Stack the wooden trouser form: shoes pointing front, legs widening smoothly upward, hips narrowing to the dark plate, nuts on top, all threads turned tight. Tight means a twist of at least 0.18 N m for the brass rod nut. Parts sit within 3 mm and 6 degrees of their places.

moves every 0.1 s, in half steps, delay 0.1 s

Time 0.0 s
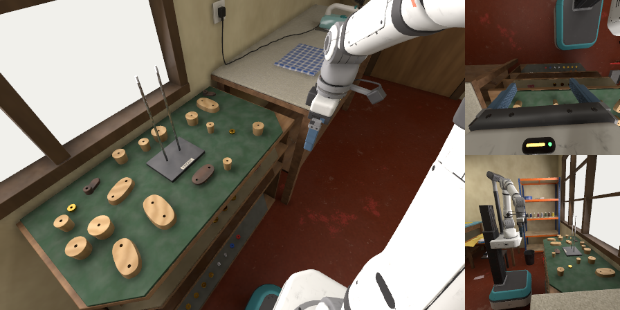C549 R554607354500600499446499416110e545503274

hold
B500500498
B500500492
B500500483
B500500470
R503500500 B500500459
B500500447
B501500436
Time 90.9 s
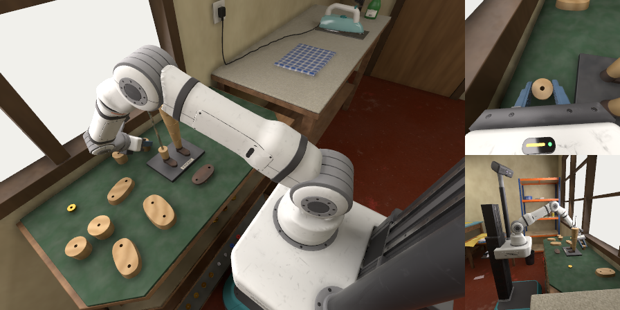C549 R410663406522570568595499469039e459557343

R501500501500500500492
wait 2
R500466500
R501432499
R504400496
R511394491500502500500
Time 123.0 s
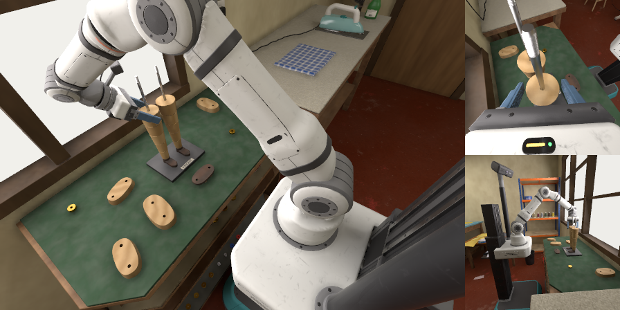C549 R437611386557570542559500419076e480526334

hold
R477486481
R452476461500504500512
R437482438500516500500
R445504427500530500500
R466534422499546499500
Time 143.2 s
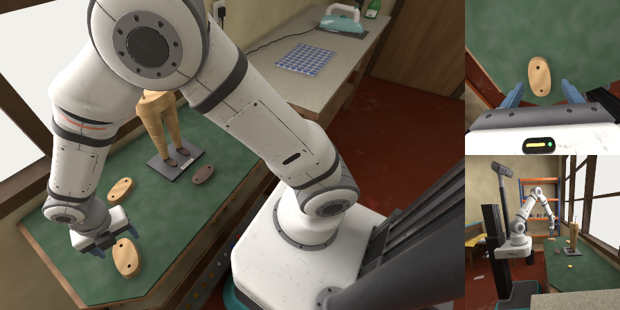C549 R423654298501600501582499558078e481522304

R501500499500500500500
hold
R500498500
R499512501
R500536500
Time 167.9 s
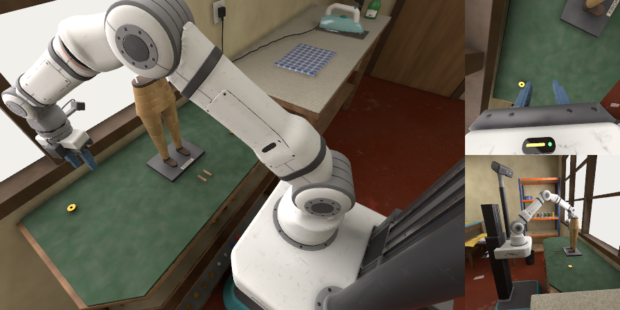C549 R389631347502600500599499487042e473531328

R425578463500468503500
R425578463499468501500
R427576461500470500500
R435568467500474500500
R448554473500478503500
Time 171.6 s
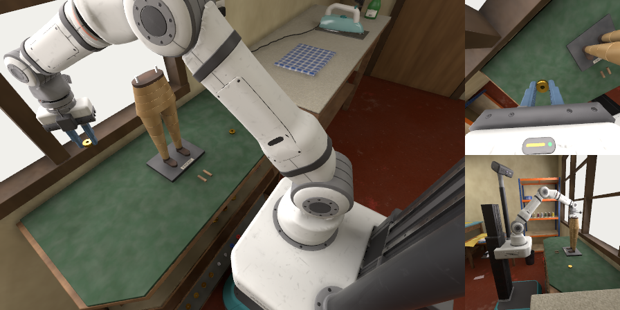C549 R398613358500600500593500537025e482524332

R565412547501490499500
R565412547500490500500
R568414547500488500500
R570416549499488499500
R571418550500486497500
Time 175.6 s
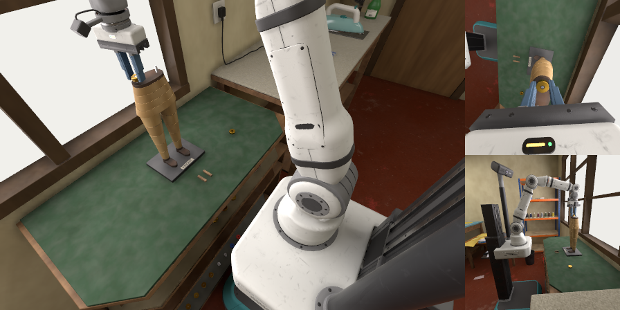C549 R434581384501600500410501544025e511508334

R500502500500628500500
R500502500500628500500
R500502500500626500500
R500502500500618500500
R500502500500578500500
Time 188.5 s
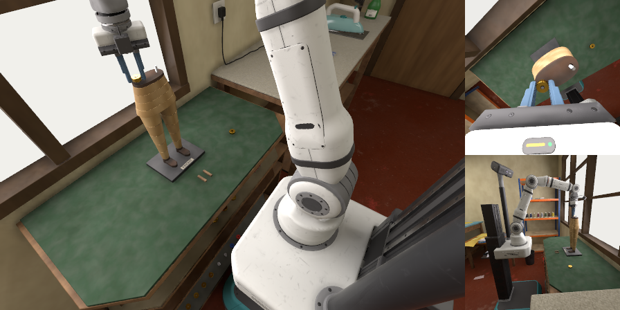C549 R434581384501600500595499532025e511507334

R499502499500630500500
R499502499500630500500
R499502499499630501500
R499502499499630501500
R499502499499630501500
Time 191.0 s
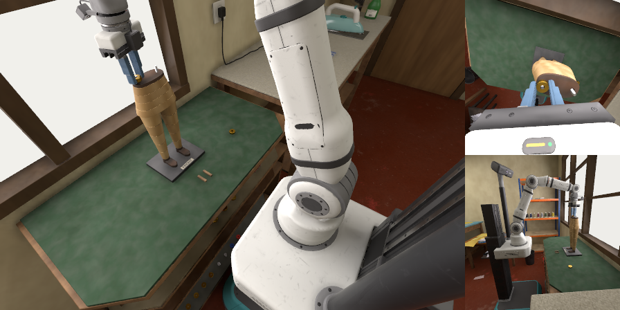C549 R434582384501600500531500595025e511508334

hold
R500500500500500500510
R500500500500500500508
hold
hold
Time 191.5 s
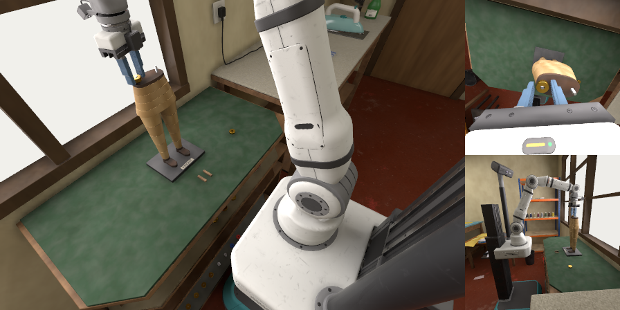C549 R434582384501600499533500595033e511508334

R500500500500490500500
R500500500500450500500
R500500500500404500500
R500500500501378501500
R501500499501372501500
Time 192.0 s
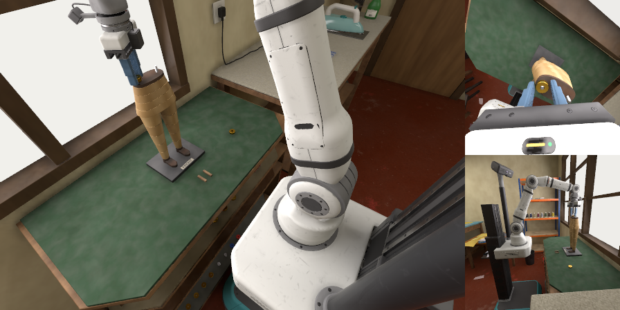C549 R434582384501600500490501599033e510508334

R501500499500372500500
R500498500500372500500
R499500501500372500500
R500500500500370500500
R501500499500370500500
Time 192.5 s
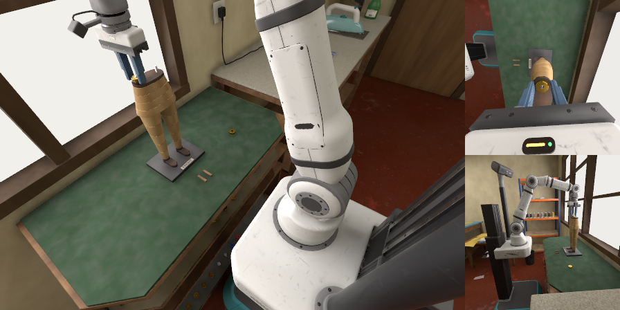C549 R434582384500600500407500536033e511507334

R500500500500370500500
R500500500500372500500
R500500500501372499500
R500498500501372499500
R500498500500370500500
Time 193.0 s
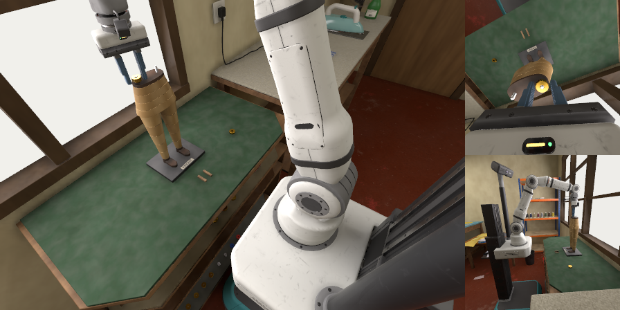C549 R434582384501600500426500432033e511508334

R500500500500370500500
R500500500500372500500
R501500499500372500500
R500500500500372500500
R501500501500370500500
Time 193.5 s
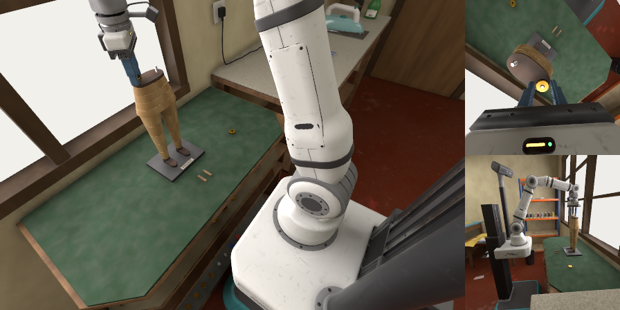C549 R434582384501600499528499404033e511508334

R500500500501370501500
R501500499500372500500
R501498499500372500500
R500498500500372500500
R500500500501370501500
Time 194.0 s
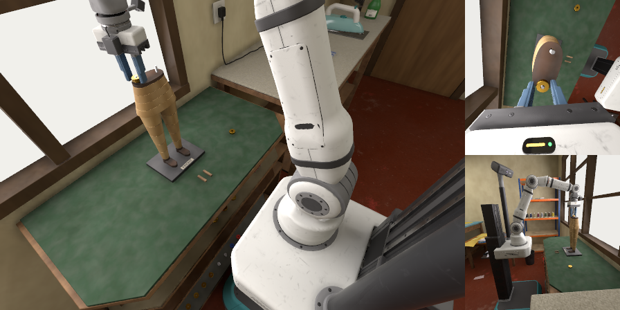C549 R434582384501600499598499482033e511508334

R500500500501370501500
R500500500500380500485
R500500500500422500500
R500500500500466500500
hold
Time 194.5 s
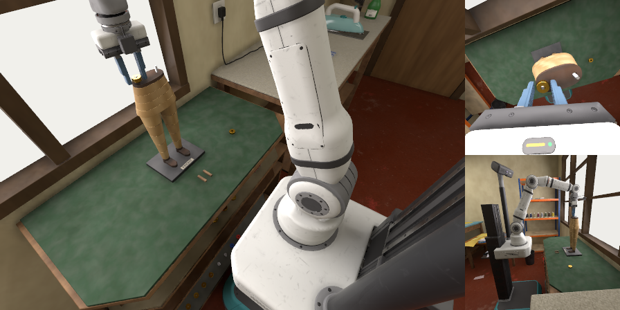C549 R434582384501600500575500566029e511508334

hold
hold
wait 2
R499498499500550500500
R499498499500600500500
R499498499500628500500
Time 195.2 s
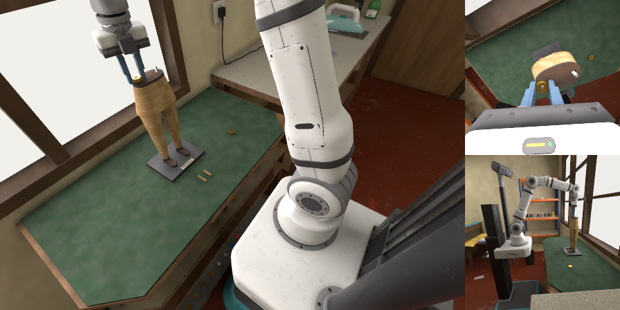C549 R434582384501600500586500551025e511508334

R499498499500630500500
R499498499500630500500
R499498499500630500500
R499498499500630500500
R499498499499632501500
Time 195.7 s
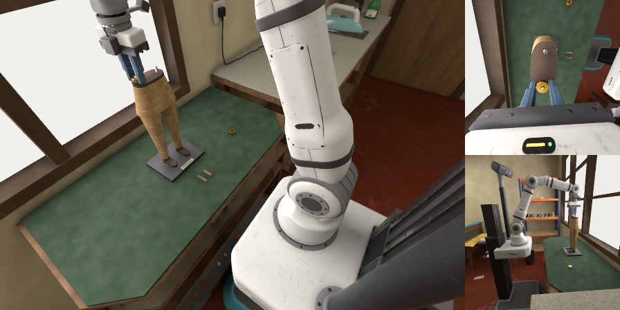C549 R434582384501600500584499447025e511507334

R499498499499632501500
R499498499500632500500
R497498500500630500500
R497498500500630500500
R497498500499630501500
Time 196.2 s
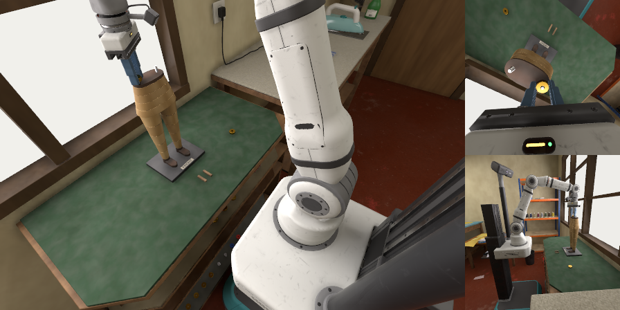C549 R434582384501600500489500401025e511508334

R497498500499632501500
R497498500501632501500
R497498500501630501500
R497498500500630500500
R497498500499630501500
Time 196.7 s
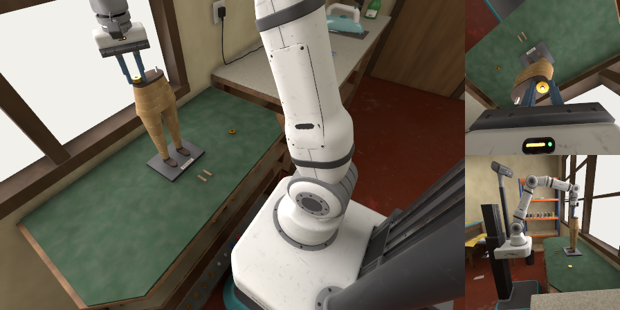C549 R434582384501600500406501465025e511507334

R499498501499632501500
R499498501501632501500
R499498501500630500500
R499498501500630500500
R500498500500630500500
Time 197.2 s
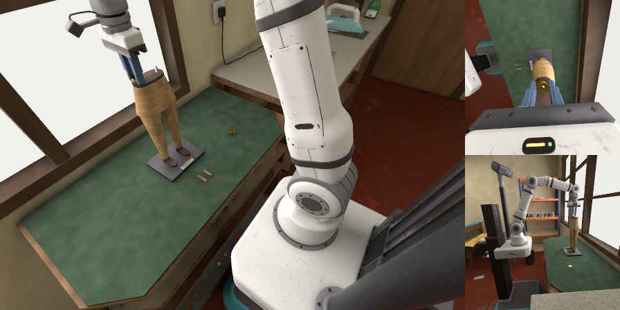C549 R434582384501600499428501569025e511508334

R500498500500630500500
R500498500500628500500
R500498500500620500500
R500498500500580500500
hold
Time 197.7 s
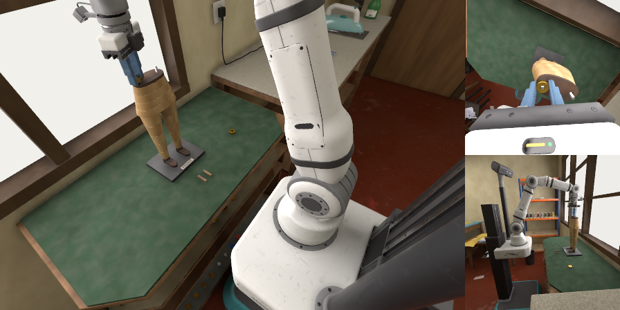C549 R434582384501600499526500597025e511508334

R500498500500506500500
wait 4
R500496500
hold
hold
R500496500500500500510
R500496500500500500508
hold
hold
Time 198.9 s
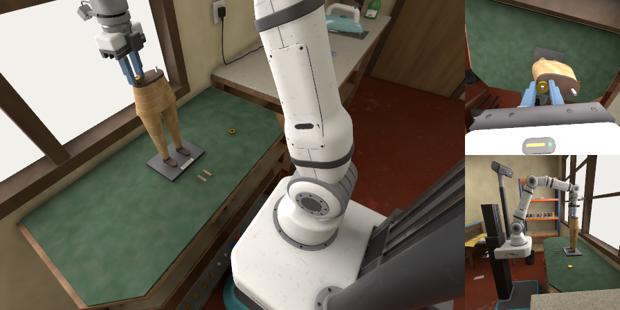C549 R434582384501600500532500595029e511508334

R500500500500474500500
R500500500500426500500
R501500499500388500500
R501500499500374500500
R500500500500374500500
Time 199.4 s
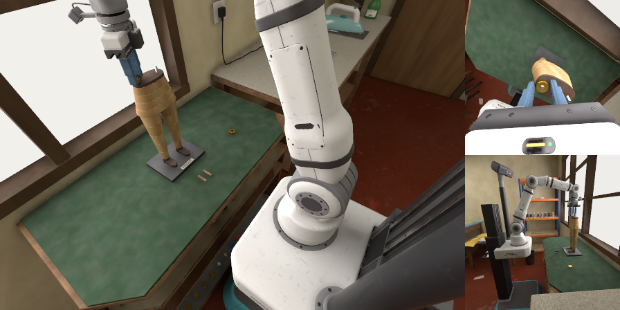C549 R434582384501600500490501600033e511508334

R500500500500372500500
R500500500500372500500
R500500500500372500500
R500500500500372500500
R500500500500372500500
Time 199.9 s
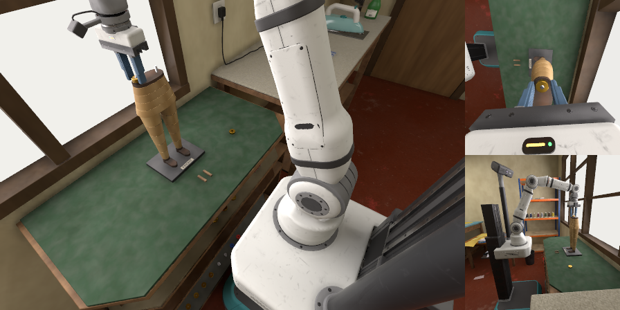C549 R434582384501600500407501537033e511508334

R501500499500372500500
R501498499500372500500
R500498500500372500500
R500500500500372500500
R501500501500372500500
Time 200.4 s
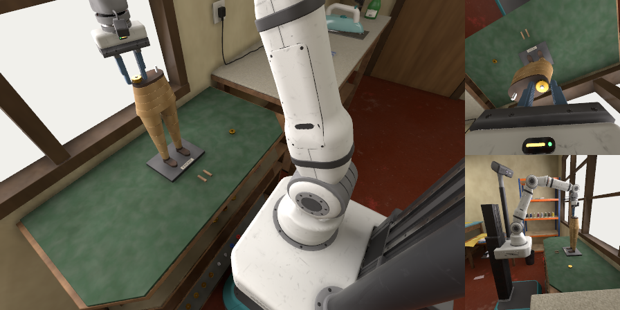C549 R434582384501600500425500433033e511508334

R501500501501372501500
R500498500501372501500
R500500500500372500500
R500500500501372499500
R500500500501372499500
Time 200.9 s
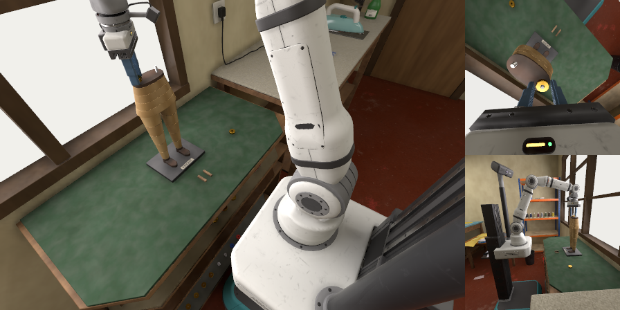C549 R434582384500600500526500403033e511507334

R500498497500398500481
R500498500500446500500
R501500501500484500500
hold
hold
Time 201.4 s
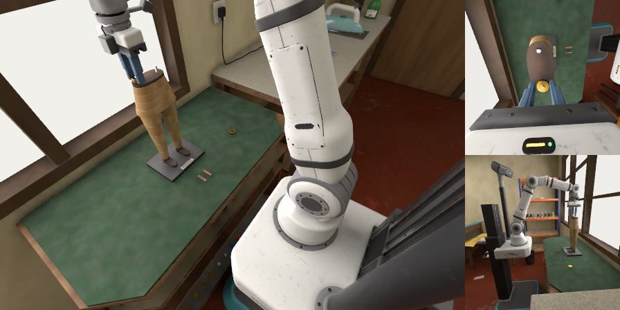C549 R434582384501600500581499441025e511508334

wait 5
R500502500
hold
hold
R500502500500548500500
R500502500500594500500
R500502500500622500500
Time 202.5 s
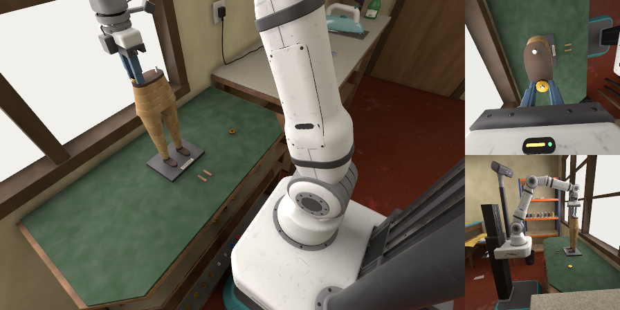C549 R434582384501600500568499427024e511508334

R500502500500624500500
R500502500500624500500
R500502500500624500500
R500502500500624500500
R500502500500624500500
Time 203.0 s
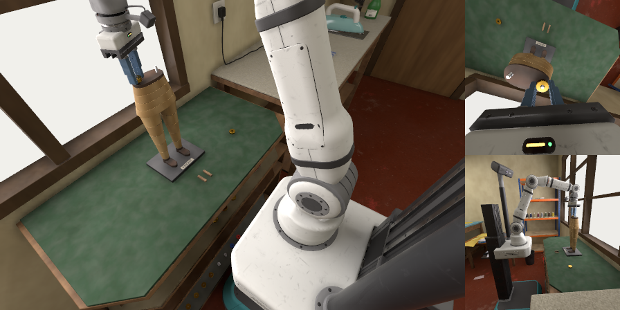C549 R434582384501600500469500405024e511508334

R500502500500624500500
R500502500500624500500
R500502500500624500500
R500502500500626500500
R500502500500626500500
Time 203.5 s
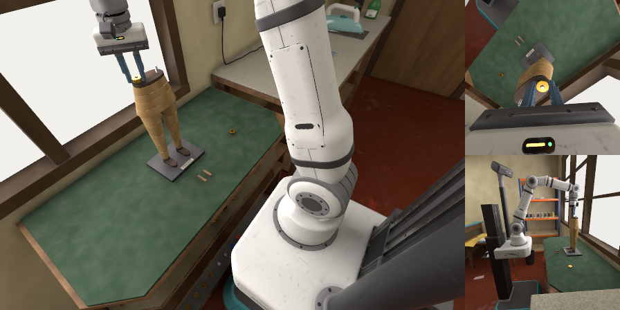C549 R434582384501600500402501480024e511508334

R500502500500624500500
R500502500500624500500
R500502500500618500500
R500502500500580500500
hold
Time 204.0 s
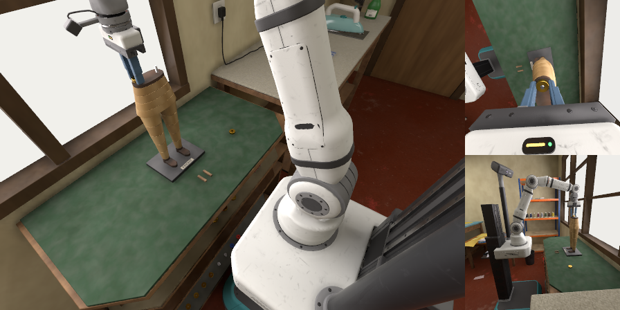C549 R434582384501600500432501574025e511508334

hold
hold
R500500500500544500500
R499500501500586500500
R499500501501612501500
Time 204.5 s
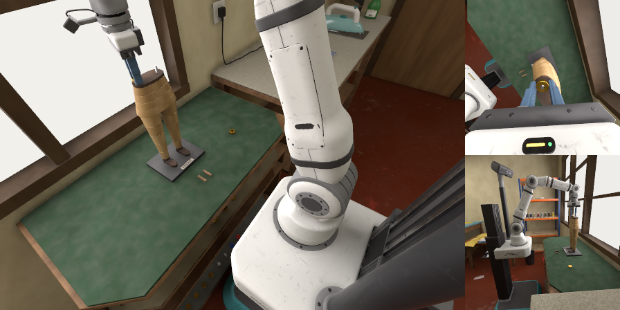C549 R434582384501600500452501588026e511508334

R499500501501606501500
R500500500500570500500
R500500500500530500500
hold
hold
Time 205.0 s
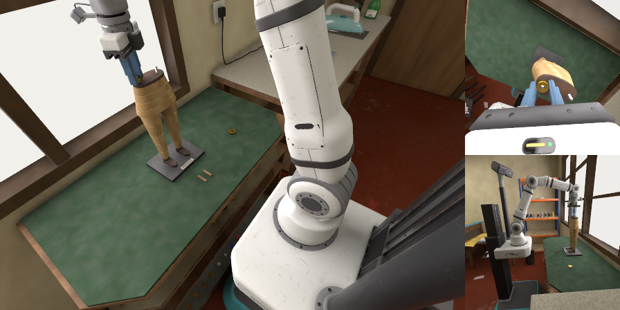C549 R434582384501600500509500600024e511508334

R500500500500500500517
hold
hold
hold
R500500500
hold
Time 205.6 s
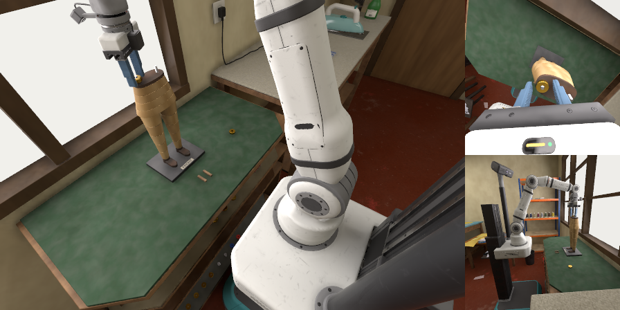C549 R434582384501600500509500600041e511508334

R501494501
R513468507500496503500
R532444516500492503500
R563452529502480504500
R586484542500470506500
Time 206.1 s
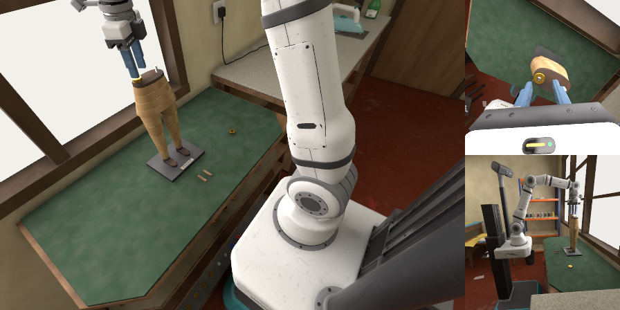C549 R438575386499600500505500600041e513506333

R598520551499458504500
R594542552500448503500
R584566548500440500500
R574578544500436500500
R564590543500434500500
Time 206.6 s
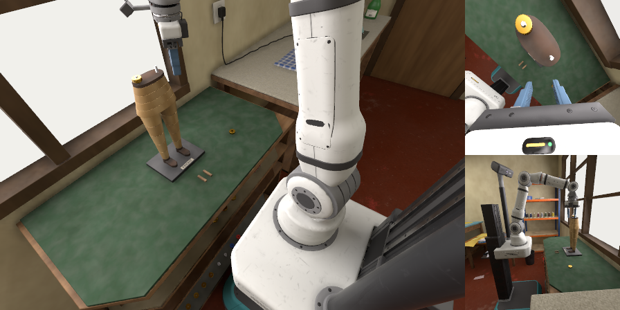C549 R461584398496600498464501593041e524503333

R555596541501432499500
R552600538503430497500
R548602537503430497500
R548602537503430500500
R548604537503430500500
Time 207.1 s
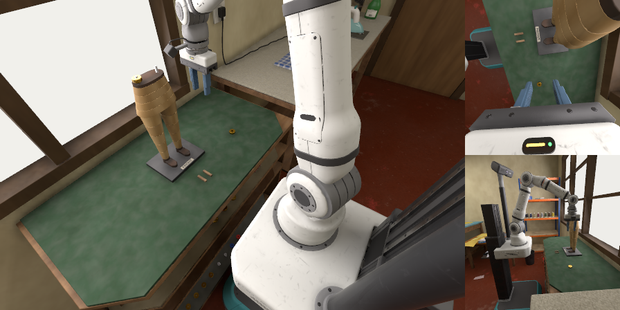C549 R474608408499600497418501557041e523506341

R548602537503430500500
R548602537503430497500
R545602537504430498500
R546602535503430500500
R548602537503430500500
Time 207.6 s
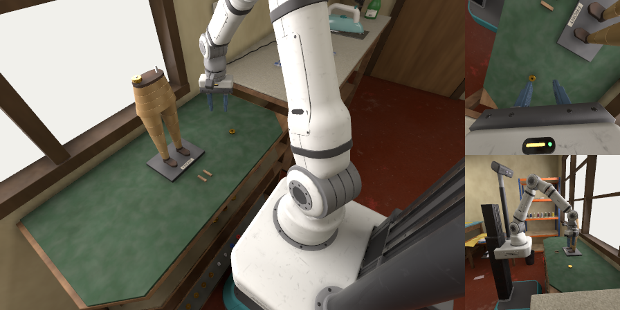C549 R486634417500600498400500501041e520512355

R546600535503430500500
R541588530503438500500
R532568524503452500500
R519540515503472500500
hold
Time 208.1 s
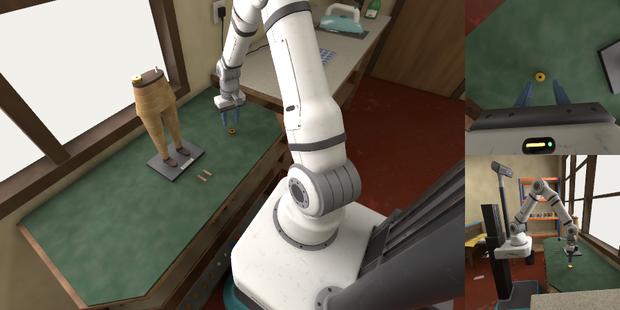C549 R496656424500600499413500452041e518523371

hold
R501496499500500500500
hold
R500500500
R500514500
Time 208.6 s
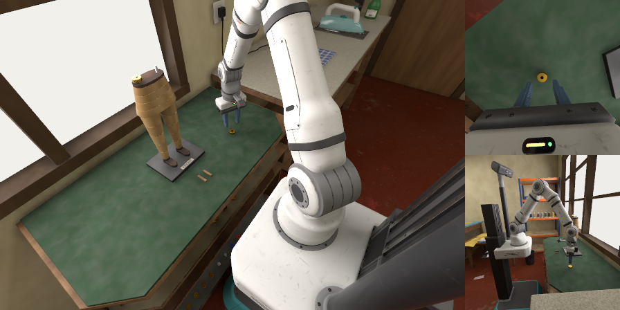C549 R496656424500600499414500449041e518524372

R500538500
R500554500
R500558500
R500544500500500500476
R500526500
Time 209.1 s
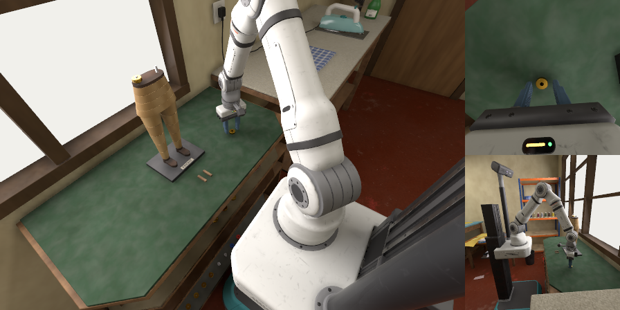C549 R496667424500600499414500450041e516529377

hold
hold
R500500500
hold
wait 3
R499468499500498500500
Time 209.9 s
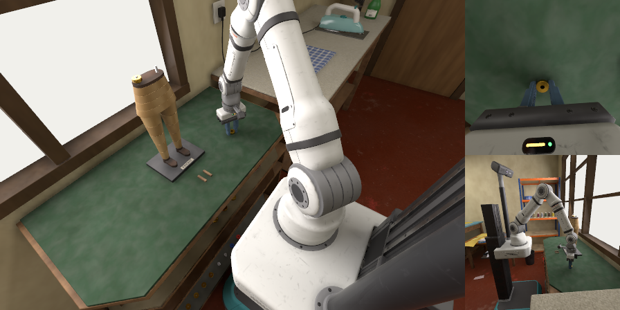C549 R496669424500600499414500450025e515531379

R494434497500494500500
R483406492500478500500
R470400485500462500500
R457398482500448500500
R453398478500440500500
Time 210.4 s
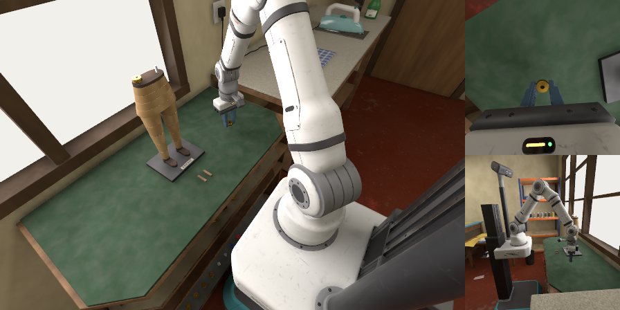C549 R493653423500600499421500438025e517522370

R448400476500436500500
R447400478500436500500
R447400478500436500500
R448400476500434500500
R448400476500434500500
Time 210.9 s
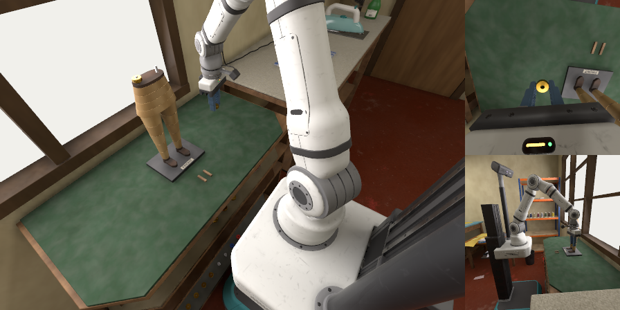C549 R480628418501600500465500407025e518512355

R448400476500436500500
R448400476499436499500
R447400475499436499500
R445402476499434501500
R445404474499434501500
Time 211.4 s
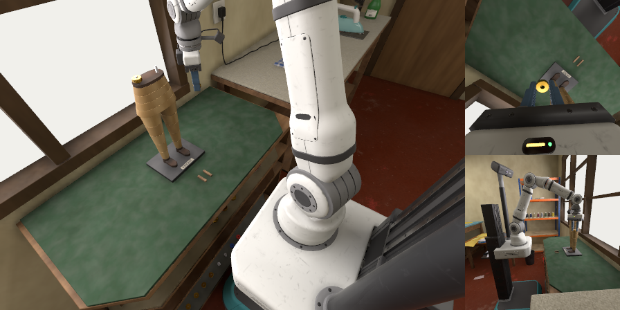C549 R467603412501600500520500402025e519508344

R445404471500434500500
R441408467500436500500
R436414460500436500500
R436428457500438500500
R446458461500450500500
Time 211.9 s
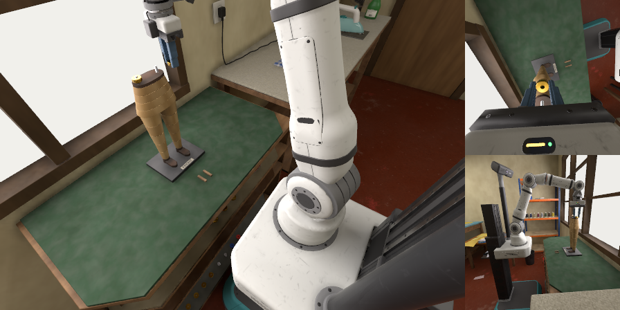C549 R453579404501600500570499428025e517507339

R461490472499464501500
R481504485499482501500
hold
hold
R500500500500500500500
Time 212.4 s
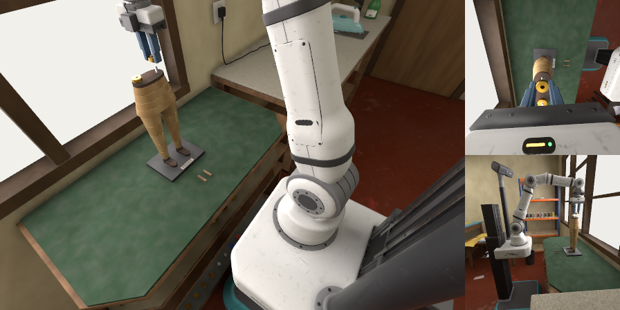C549 R444575398500600500587499450025e514507338

hold
R500506500
R501516501
R501526501
R500532500
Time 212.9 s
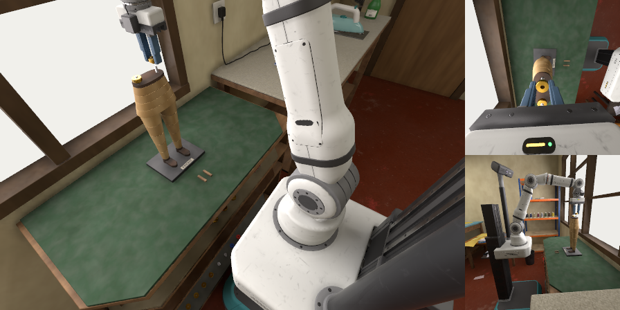C549 R444576398500600500587499450025e514507338

R500526500500526500500
R500516500500570500500
R500504500500606500500
R500500500500620500500
R500500500500622500500
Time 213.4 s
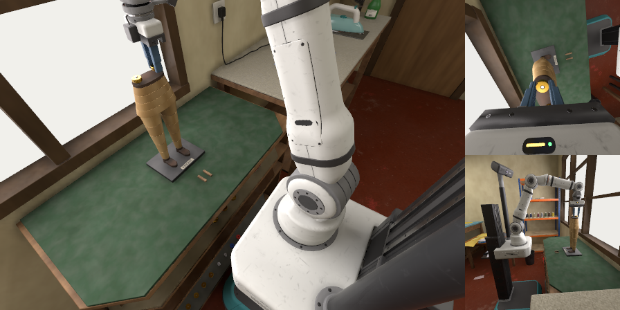C549 R444581398501600500560499420025e514508338

R500500500500622500500
R500500500500622500500
R500500500500622500500
R500500500500624500500
R500500500500624500500
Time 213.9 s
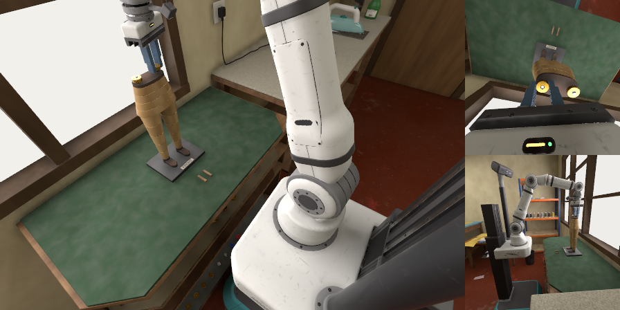C549 R444581398501600500461500408025e514508338

R500500500500622500500
R500500500500622500500
R500500500500622500500
R500500500500622500500
R500500500500622500500
